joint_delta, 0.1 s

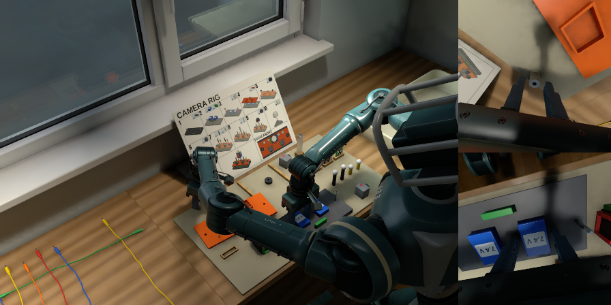R joints 94 6 -108 96 -88 73 -91, 384 41 42, 0 0 -100, 0 100 0, 53. L joints 90 25 -108 54 90 -69 62, 644 241 43, 18 10 -98, -51 86 0, 32. Torso joints 299. Base. Camera -318 773 1188, 62 -43 -65, -61 -79 -5

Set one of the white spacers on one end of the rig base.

R500500500500500500500500 L488497501493495509499500 B500500500
